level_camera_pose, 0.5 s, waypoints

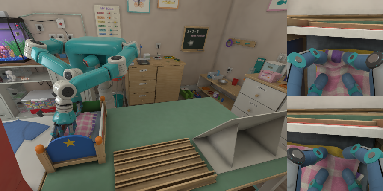R -376 455 576, -12 96 -24, 50 27 82, 32, tips 0 -23 123, 23 0 123, 0 22 123, -22 0 123. L -336 451 409, -13 96 -25, -86 2 52, 32, tips 0 23 123, 23 0 123, 0 -23 123, -23 0 124. Base. Camera 546, 1 50 87, 100 -3 0
R406614394488596476550527582032t500500500i500500500m500500500r500500500 L416613352487596475414502552032t500500500i500500500m500500500r500500500 B500500500

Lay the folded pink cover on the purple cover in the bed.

R405584395485596476549528583032 L420584355486596474414501552033m500499500
